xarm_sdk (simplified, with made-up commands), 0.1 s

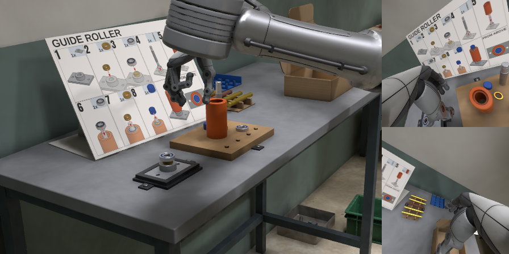R 609 -159 326, 0 0 -100, 98 -18 0, 104, tips 9 -10 133, 25 112 135, 7 113 135, -11 113 131. L 586 278 130, -7 -5 -100, -89 -44 9, 40, tips 14 -22 134, 26 -79 136, 7 -77 136, -11 -43 71. Camera -243 1112 446, 67 -67 -31, -71 -70 -4
right.set_servo_cartesian([609.3, -159.5, 325.7, -180.0, 0.0, 79.6])
right.set_gripper_position(850)
right.move_thumb(8.8, -10.0, 133.1)
right.move_index(24.9, 112.2, 134.9)
right.move_middle(6.5, 112.7, 135.3)
right.move_ring(-11.4, 113.1, 131.3)
left.set_servo_cartesian([585.9, 277.9, 129.8, 175.0, -0.5, -63.7])
left.set_gripper_position(328)
left.move_thumb(13.8, -21.6, 134.2)
left.move_index(25.5, -79.1, 135.6)
left.move_middle(6.7, -76.5, 135.5)
left.move_ring(-10.9, -43.2, 70.8)

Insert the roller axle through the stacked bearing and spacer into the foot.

right.set_servo_cartesian([609.3, -159.6, 325.4, -179.9, -0.1, 79.6])
left.set_servo_cartesian([603.7, 228.9, 144.7, 177.4, -0.6, -68.3])
left.set_gripper_position(269)
left.move_thumb(13.8, -24.6, 134.2)
left.move_index(25.5, -74.1, 135.6)
left.move_middle(6.7, -73.8, 135.6)
left.move_ring(-11.0, -43.6, 70.2)
